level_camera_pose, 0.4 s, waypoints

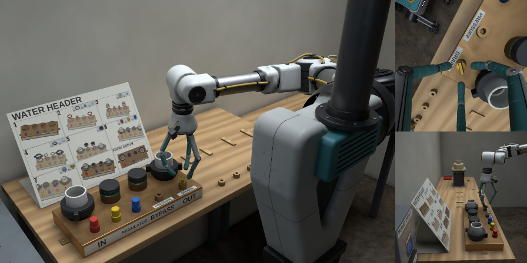R -35 683 1028, 0 100 0, -67 0 74, 42, tips 0 -27 200, 24 14 199, -24 14 200. Base. Camera 787, 1 47 88, 100 -1 0
R491671507500600500433500574042t500500500i500500500m500500500 B500500500

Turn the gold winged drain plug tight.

R491671507500600500418500557043t500499500m500500499
